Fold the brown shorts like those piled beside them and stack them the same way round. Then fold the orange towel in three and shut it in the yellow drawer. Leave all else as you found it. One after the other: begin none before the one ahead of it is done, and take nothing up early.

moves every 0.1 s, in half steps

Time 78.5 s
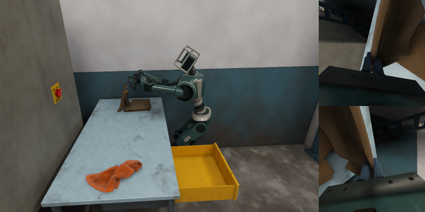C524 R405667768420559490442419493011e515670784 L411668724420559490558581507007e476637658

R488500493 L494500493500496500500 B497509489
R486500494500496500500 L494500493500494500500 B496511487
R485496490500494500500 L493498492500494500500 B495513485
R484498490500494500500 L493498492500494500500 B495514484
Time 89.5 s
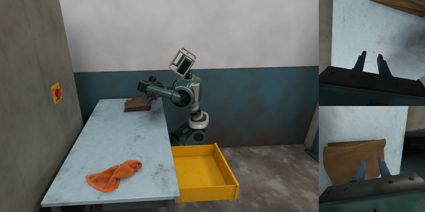C524 R449686727441579482425438477035e524691771 L465686675445582483578557524033e467623614

B513535545
B513534544
B512530540
B511525534
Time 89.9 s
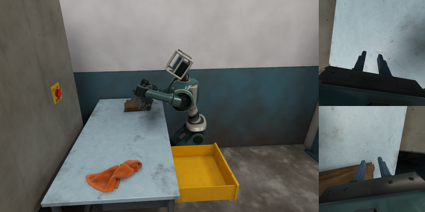C524 R432686694445579473429439466035e502691751 L455686644448582476574557535033e466623588

B509521528
B507516522
B504510514
hold
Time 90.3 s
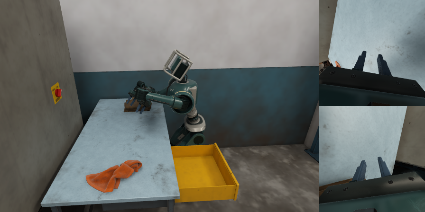C524 R425686678447579470431439461035e491691740 L452686630450582472571557540033e467623575

hold
hold
hold
hold
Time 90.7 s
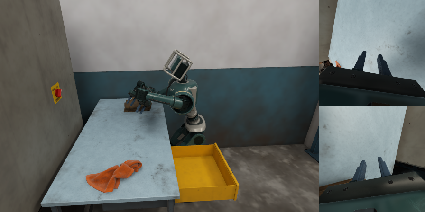C524 R426686678446579469431438461035e491691740 L452686631450582472571557540033e467623575

E508496
E532484
E563469
E587456
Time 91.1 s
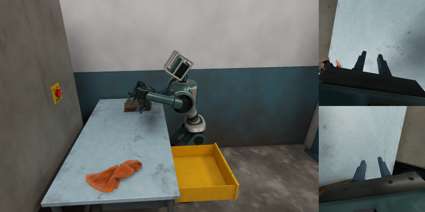C524 R426686678446579469431438461035e491691740 L452686631450582472571557540033e467623575

E593453
E577461
E548476
hold
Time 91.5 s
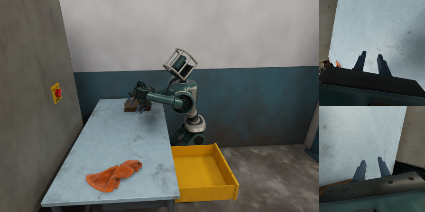C524 R426686678446579469431438461035e491691740 L452686631450582472571557540033e467623575

hold
hold
hold
hold
hold
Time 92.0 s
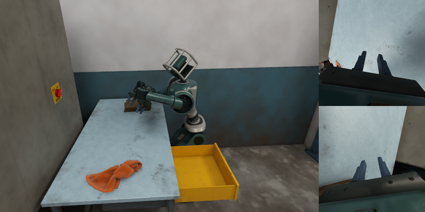C524 R425686678446579469431438461035e491691740 L452686631450582472571557540033e467623575

L494496477503494499540
L487492451507486499540
L481490427511478497540
L478488412513474497532
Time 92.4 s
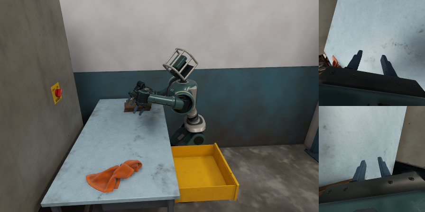C524 R425686678446579469431438461035e491691740 L449684619455584471567553552059e470623564

L475488404513472497500
L474488401513472497500e549504406
L474490403513472496500
L474492406515472497500
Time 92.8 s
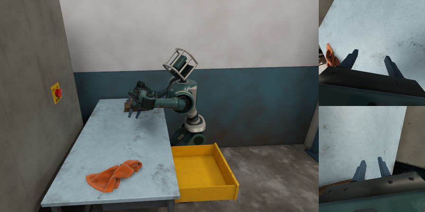C524 R426686678446579469431438461035e491691740 L444682598463589472555545571077e480625543

L474494403514472498500
L473494405513472497500
L473494405513470497500
L474496403513472496500e553514453
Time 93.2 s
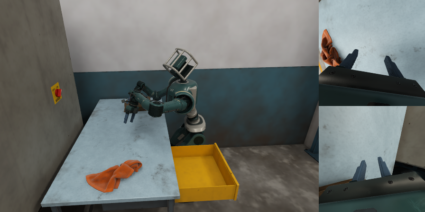C524 R425686678446579469431438461035e491691740 L438681577471592475539535585077e492630528

L473498405513472496500
L473498405513472497500
L473500405511470501500
L470500406511470506500
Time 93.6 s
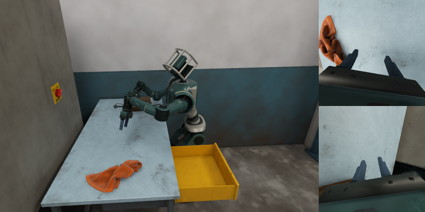C524 R426686678446579469431438461035e491691740 L432681556477595479519526595077e502634521

L467502407512468508500
L467502407511468510500e525506486
L468504405508468511500
L468506405508468511500
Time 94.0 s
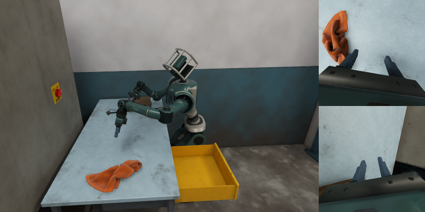C524 R426686678446579469431438461035e491691740 L426681537475595481497519598077e508636518

L467508407508468511500
L465508406509466514500
L465510406509466514500
L465512406510468512500
